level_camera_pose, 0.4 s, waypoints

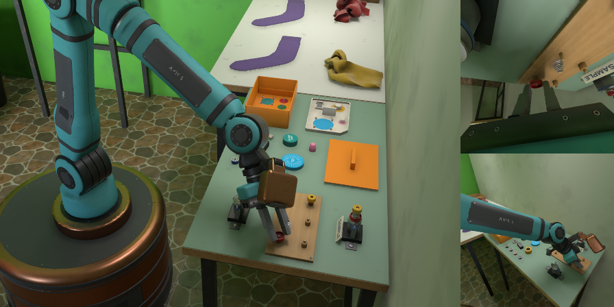R 106 768 746, 31 78 -55, 87 0 50, 24. Camera 804, 0 60 80, 100 0 0
R527692437531578445587500550024

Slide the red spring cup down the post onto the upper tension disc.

R523683440532577445587500550021
